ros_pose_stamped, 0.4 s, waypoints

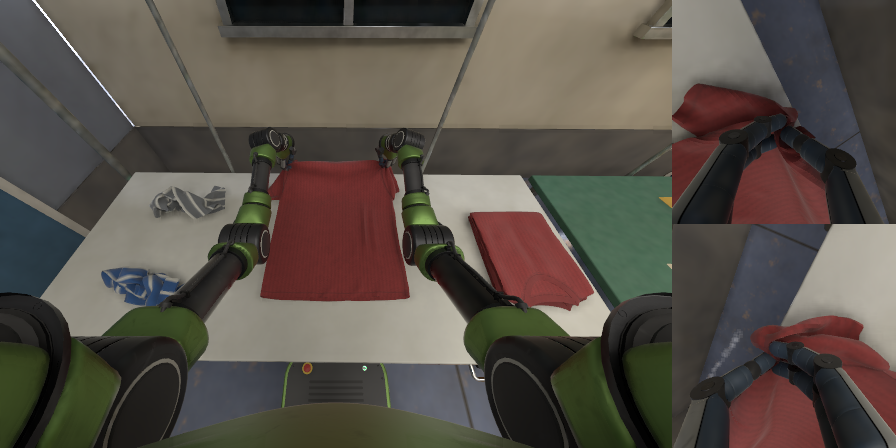R 850 -201 877, 32 -4 -95, -81 -53 -25, 0, tips 0 -18 142, 12 -7 142, -12 -7 143. L 852 197 878, 32 5 -95, 81 -53 25, 0, tips 0 4 144, 12 -6 149, -12 -11 144. Base. Head 0 55. Camera 107 0 1503, 57 0 -82, 0 -100 0
right_pose: {position: {x: 0.8499, y: -0.2007, z: 0.8771}, orientation: {x: -0.860, y: 0.483, z: -0.154, w: 0.061}}
right_gripper: {position: 0.0000}
right_thumb: {thumb_x: 0.0000, thumb_y: -0.0176, thumb_z: 0.1417}
right_index: {index_x: 0.0115, index_y: -0.0066, index_z: 0.1425}
right_middle: {middle_x: -0.0115, middle_y: -0.0072, middle_z: 0.1427}
left_pose: {position: {x: 0.8517, y: 0.1966, z: 0.8775}, orientation: {x: 0.861, y: 0.483, z: 0.152, w: 0.058}}
left_gripper: {position: 0.0000}
left_thumb: {thumb_x: 0.0000, thumb_y: 0.0041, thumb_z: 0.1438}
left_index: {index_x: 0.0115, index_y: -0.0058, index_z: 0.1489}
left_middle: {middle_x: -0.0115, middle_y: -0.0113, middle_z: 0.1439}
base: {forward: 0.0000, left: 0.0000, turn_left: 0.000}
head: {pan: 0.000, tilt: 0.960}

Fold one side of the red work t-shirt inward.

right_pose: {position: {x: 0.8516, y: -0.2010, z: 0.8755}, orientation: {x: -0.860, y: 0.483, z: -0.153, w: 0.060}}
right_thumb: {thumb_x: 0.0000, thumb_y: 0.0052, thumb_z: 0.1307}
right_index: {index_x: 0.0115, index_y: -0.0224, index_z: 0.1323}
right_middle: {middle_x: -0.0115, middle_y: -0.0242, middle_z: 0.1314}
left_pose: {position: {x: 0.8534, y: 0.1965, z: 0.8762}, orientation: {x: 0.861, y: 0.483, z: 0.152, w: 0.058}}
left_thumb: {thumb_x: 0.0000, thumb_y: -0.0078, thumb_z: 0.1383}
left_index: {index_x: 0.0115, index_y: 0.0119, index_z: 0.1404}
left_middle: {middle_x: -0.0115, middle_y: -0.0087, middle_z: 0.1430}
base: {forward: -0.0002, left: 0.0000, turn_left: 0.000}
head: {pan: -0.001, tilt: 0.957}
